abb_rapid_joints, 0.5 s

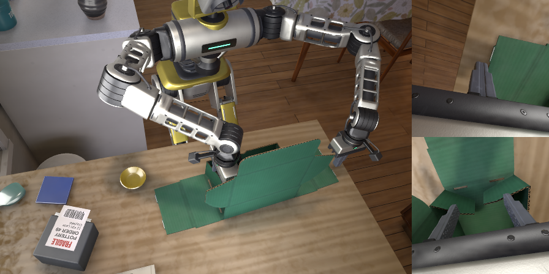R joints 116 27 -122 93 -66 71 -33, 470 -126 88, 0 0 -100, -100 2 0, 77. L joints 100 49 -112 86 -82 73 -146, 508 284 28, 5 -4 -100, -2 -100 4, 0. Torso joints 296. Base. Camera 882 -389 952, -53 26 -81, 36 93 6
T_ROB_R: MoveAbsJ [116.4,27.1,-121.7,92.9,-66.3,71.4,-33.4], vmax, fine, tool0;
T_ROB_R: g_MoveTo 77.2;
T_ROB_L: MoveAbsJ [100.3,49.4,-111.6,86.4,-82.3,73.1,-146.4], vmax, fine, tool0;
T_ROB_L: g_MoveTo 0.0;
Set_torso [295.5];
Set_base [0.0,0.0,0.0];

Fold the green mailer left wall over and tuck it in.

T_ROB_R: MoveAbsJ [115.7,27.2,-122.4,93.9,-67.2,70.0,-32.6], vmax, fine, tool0;
T_ROB_R: g_MoveTo 85.2;
T_ROB_L: MoveAbsJ [97.8,47.3,-111.6,84.3,-83.0,71.1,-146.6], vmax, fine, tool0;
T_ROB_L: g_MoveTo 0.2;
